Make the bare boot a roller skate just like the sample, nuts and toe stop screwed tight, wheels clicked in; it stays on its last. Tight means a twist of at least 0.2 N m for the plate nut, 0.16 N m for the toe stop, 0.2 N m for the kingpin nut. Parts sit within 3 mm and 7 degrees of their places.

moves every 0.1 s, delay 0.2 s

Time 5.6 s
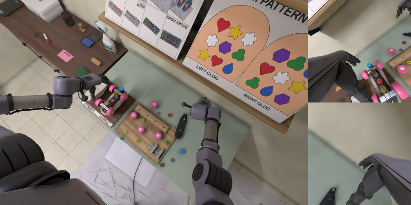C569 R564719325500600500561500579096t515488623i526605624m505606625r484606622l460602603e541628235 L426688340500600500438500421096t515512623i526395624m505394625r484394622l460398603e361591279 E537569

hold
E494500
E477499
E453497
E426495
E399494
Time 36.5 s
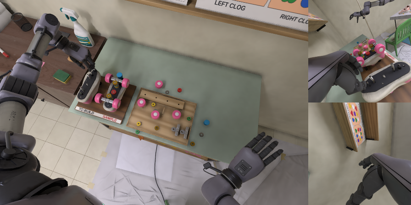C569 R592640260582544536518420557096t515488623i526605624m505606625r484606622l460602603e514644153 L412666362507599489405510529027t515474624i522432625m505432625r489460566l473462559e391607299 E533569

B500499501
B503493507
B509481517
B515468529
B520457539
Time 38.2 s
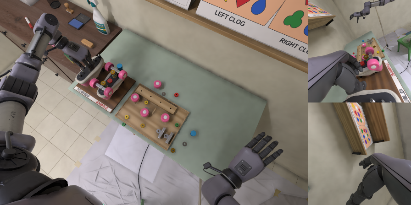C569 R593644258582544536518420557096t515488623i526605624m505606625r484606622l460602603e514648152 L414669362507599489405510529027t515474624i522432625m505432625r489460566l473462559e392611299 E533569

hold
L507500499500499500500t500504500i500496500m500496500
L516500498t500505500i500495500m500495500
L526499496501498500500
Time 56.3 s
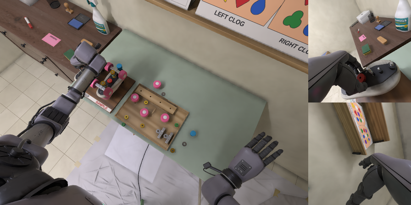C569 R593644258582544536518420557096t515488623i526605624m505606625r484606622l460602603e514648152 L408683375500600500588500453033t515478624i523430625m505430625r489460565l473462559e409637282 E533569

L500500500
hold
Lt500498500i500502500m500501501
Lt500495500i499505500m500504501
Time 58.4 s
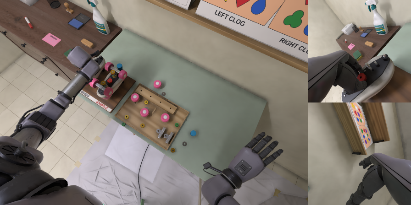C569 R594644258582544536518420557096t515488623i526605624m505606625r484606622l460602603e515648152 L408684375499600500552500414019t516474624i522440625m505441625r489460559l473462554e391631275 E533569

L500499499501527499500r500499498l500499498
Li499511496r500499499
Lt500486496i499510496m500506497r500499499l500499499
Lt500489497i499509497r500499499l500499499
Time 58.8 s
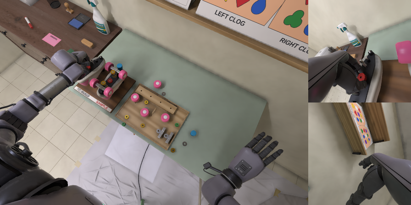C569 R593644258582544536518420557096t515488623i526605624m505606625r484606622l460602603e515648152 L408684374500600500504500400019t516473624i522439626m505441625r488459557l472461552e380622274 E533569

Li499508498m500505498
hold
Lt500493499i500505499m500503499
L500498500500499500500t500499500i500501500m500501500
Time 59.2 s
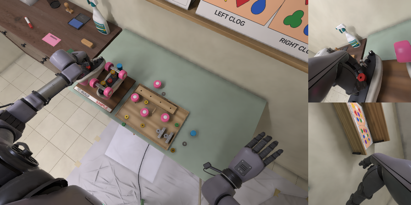C569 R594644258582544536518420557096t515488623i526605624m505606625r484606622l460602603e514648152 L408684374500600500504500400019t515474624i522440626m505441625r488457556l472460551e380621274 E533569

L500497500500496500500t500501500i500500499m500499500
L500496500500491500500i500499499
L500497501500480500500m500499499
L500500501499464500500t501500500i500498500
L500503501499451500500t501503500i500496501m500496500
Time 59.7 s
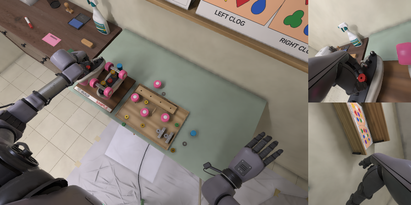C569 R593644258582544536518420557096t515488623i526605624m505606625r484606622l460602603e514648152 L408682374500600500515500401023t515477624i522439625m505439625r488457556l472460551e382624274 E533569

L500503501500446500500t501505499i501491500m500491500r500502504l500502504
L501503500500454501500t500504500i501493500r500503506l500501504
L501502499499475502500t500501500m500494500r500503507l500501504
L501501499499492501500t500498500r500501506l500501505
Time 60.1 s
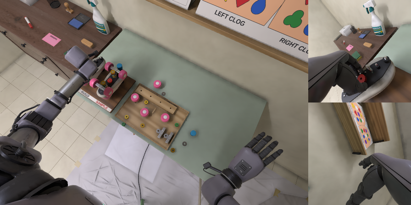C569 R594644258582544536518420557096t515488623i526605624m505606625r484606622l460602603e514648152 L408683375502600501576499435033t515480624i522432626m505433625r488459558l473461553e404636280 E533569

Lt500496500
Lr500499503l500501504
L500500500
L499500498t500499500
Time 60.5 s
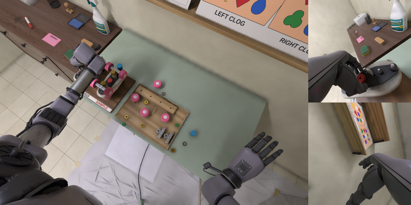C569 R593644258582544536518420557096t515488623i526605624m505606625r484606622l460602603e514648152 L408683375501600500584500446034t515479624i523430625m505430625r489460565l473462558e407637281 E533569

hold
L499501499
hold
hold
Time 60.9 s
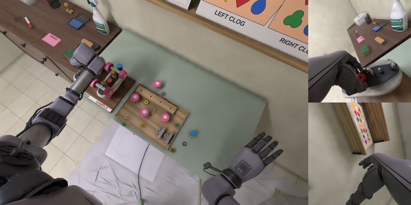C569 R593644258582544536518420557096t515488623i526605624m505606625r484606622l460602603e515648152 L407683374500600500584500446033t515477624i523430625m505430625r489460566l473462560e406637281 E533569

Li500501500m500501500
Lt500496500i500505500m500504500
Lm500505500
Lt500496500i499505500m500505500
Lt500501500i499505500m500505500
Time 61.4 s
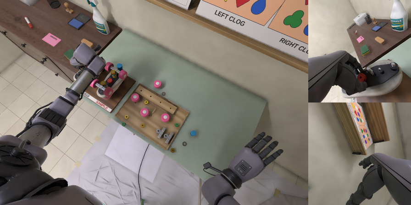C569 R594644258582544536518420557096t515488623i526605624m505606625r484606622l460602603e515648152 L407684374500600500584500446028t515476624i522434625m505433625r489460566l473462560e406637281 E533569

Li499505500m500505500
Li499506500m500505500
Li499506500m500505500
L500500499500501500500i500501500m500505500
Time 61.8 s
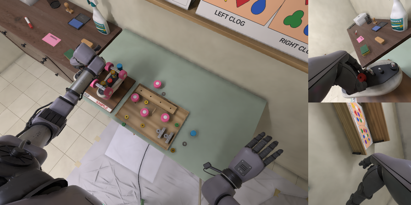C569 R593644258582544536518420557096t515488623i526605624m505606625r484606622l460602603e514648152 L407684374500600500584500446023t515477624i522439626m505439625r489460566l473462560e406637281 E533569

L501500499500516500500t500494499i500504498m500502499
L501501500500535501500t500487497i500506497m500503497r500500498l500500498
L501500500500544501500t501482496i499509497m500505497r500500497
L501499500500547500500t501482496i499510497m500506497l500500497
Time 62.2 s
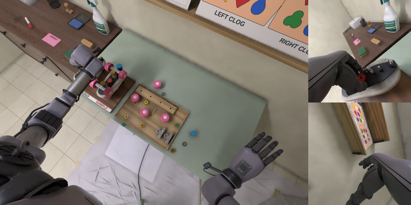C569 R594644258582544536518420557096t515488623i526605624m505606625r484606622l460602603e515648152 L407684374499600500568500426020t516476624i522440625m505441625r489460566l473462559e399635277 E533569

L500499500500547499500r500500497
L500499500500546499500i499511496r500500497l500500498
L500499500500530499500i499512496l500500498
L500499500500512499500r500500497l500500498
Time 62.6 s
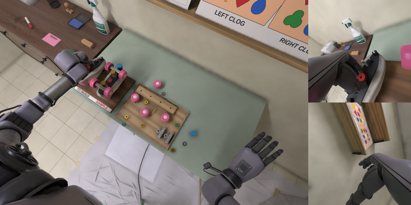C569 R593644258582544536518420557096t515488623i526605624m505606625r484606622l460602603e515648152 L408684374499600500504500400019t516474624i522439626m505441625r489460562l473462556e380622274 E533569

Lt500486496i499511496m500505498l500500498
Lt500490497i499509497m500504498r500499497l500499498
Lt500491498i499508498m500503499
L500499500t500496499i500503499m500501499r500500499l500501500
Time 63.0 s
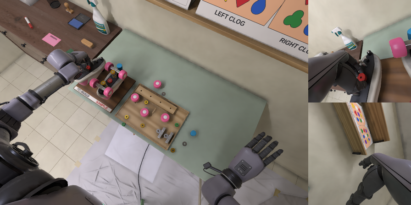C569 R594644258582544536518420557096t515488623i526605624m505606625r484606622l460602603e515648152 L408684374499600500493500400019t515474624i522440626m505441625r488459558l473462554e378619274 E533569

L500498500500498500500t500499500i500499500m500499500r500501502l500501501
L500497500500493500500t501500500
L500496500500487500500i500499500
L500498501500471500500t501500500i500499500m500499500
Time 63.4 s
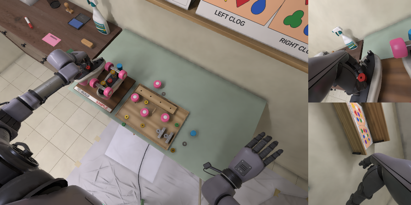C569 R593644258582544536518420557096t515488623i526605624m505606625r484606622l460602603e514648152 L408683374500600500498500400022t515476624i522438626m505439625r489460559l473463554e378619274 E533569

L499501501500453500500t500502500i500498500m500498500
L500503501500443500500t500505500i501494500m500493500r500500501l500500501
L500504501500443501500i501492499m500492500r500500504l500500503
L501503500500462502500t500502500r500500505l500500504
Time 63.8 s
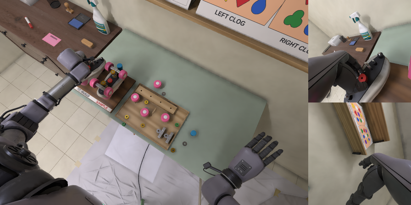C569 R594644258582544536518420557096t515488623i526605624m505606625r484606622l460602603e514648152 L407683374501600500557499418027t516478624i522436626m505437625r489460560l473463554e393632276 E533569

L501501499500484502500t499499500m500496501l500500504
Lt499497500i500499500r500500503
Lm500499500
Lt500497500
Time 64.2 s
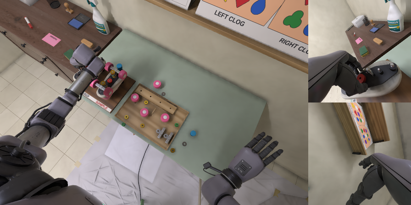C569 R593644258582544536518420557096t515488623i526605624m505606625r484606622l460602603e514648152 L407684374499600500582501442035t515479624i523429625m505430626r489460565l473463559e405637280 E533569

L501500499
hold
hold
L500500499
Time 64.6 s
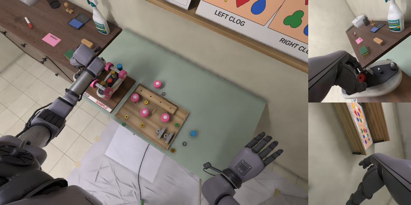C569 R593644258582544536518420557096t515488623i526605624m505606625r484606622l460602603e514648152 L408684374499600500582501442032t515477624i523429625m505430625r489460566l473463559e405637280 E533569

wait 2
Lt500499500m500501500
Lt500495500i500504500m500504500
Lm500505500
Lt500495500i500504500m500505500
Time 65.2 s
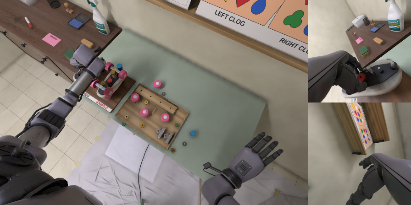C569 R594644258582544536518420557096t515488623i526605624m505606625r484606622l460602603e515648152 L408684374499600500582501442031t515476624i523430625m505430625r489460566l473463559e405637280 E533569

Lt500501500i500504500m500505500
Li500504500m500505500
Li500504500m500505500
Li500504500m500501500
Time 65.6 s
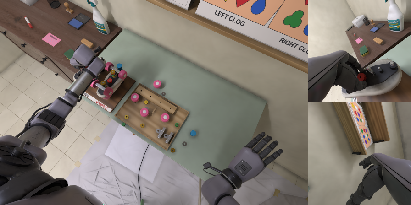C569 R594644258582544536518420557096t515488623i526605624m505606625r484606622l460602603e514648152 L408684374499600500582501442024t515474625i522435625m505437625r489460566l473463559e405637280 E533569

L500500500500501499500i500504500m500499500
L500501500500516499500i500505500
L501501500499535499500t500493499i500502499m500503499
L500500499499544500500t501487497i500504498m500506498r500500498l500500498
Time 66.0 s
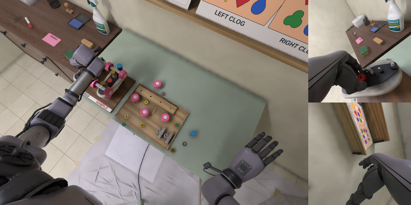C569 R594644258582544536518420557096t515488623i526605624m505606625r484606622l460602603e515648152 L408684374500600500579500439023t515476625i522439626m505438626r489460566l473463559e402636278 E533569

L501500500500546499500t501481495i499507497m500509497r500500497
L501500500500547499500t501481495i499509497m500508497l500500497
L501499500501546499500m500508497r500500497
L501499500501530499500r500500497l500500498
